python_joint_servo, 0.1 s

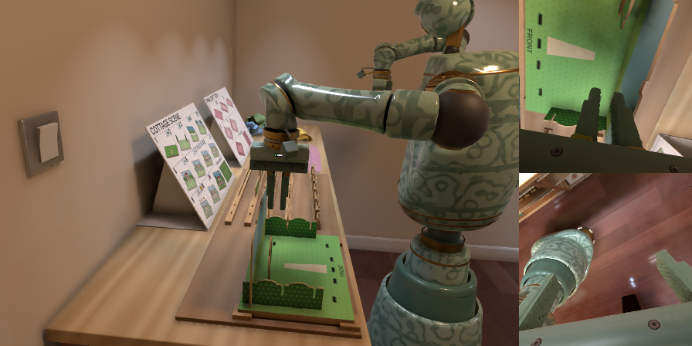R joints 31 120 -19 138 -92 89 -173, 283 -384 231, -1 0 -100, 0 -100 0, 110. L joints 84 93 -75 101 126 -111 -29, 371 545 160, 0 1 -100, 96 29 0, 14. Torso joints 318. Base. Camera 143 1210 461, 35 -88 -32, -92 -39 3
right.servo_j([0.536, 2.103, -0.330, 2.405, -1.600, 1.553, -3.015])
right.gripper.move(0.110)
left.servo_j([1.468, 1.624, -1.310, 1.763, 2.207, -1.940, -0.506])
left.gripper.move(0.014)
torso.move(0.318)
base.move(0.000, 0.000, 0.000)

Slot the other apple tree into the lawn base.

left.servo_j([1.457, 1.559, -1.282, 1.862, 2.219, -1.967, -0.330])
